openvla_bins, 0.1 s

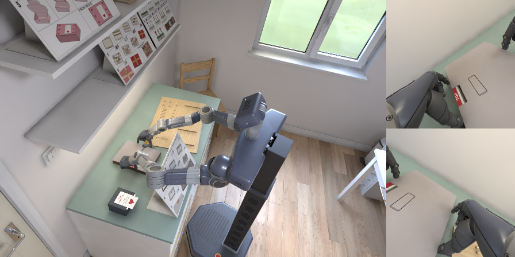R -344 112 1801, -14 77 62, -93 -31 17, 58, tips 14 -4 124, 14 96 126, 6 43 74, -10 40 66, -21 39 60. L -415 245 1658, -6 62 78, 93 31 -17, 58, tips 14 3 124, 15 -96 125, 6 -43 75, -10 -40 66, -22 -40 59. Base. Camera 1422, 9 -70 -70

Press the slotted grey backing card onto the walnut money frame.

129 126 128 128 128 128 150 129 129 128 128 128 128 128 128 128 128 128 128 128 128 128 128 128 126 128 128 128 152 128 128 128 128 128 128 128 128 128 128 128 128 128 128 128 128 128 128
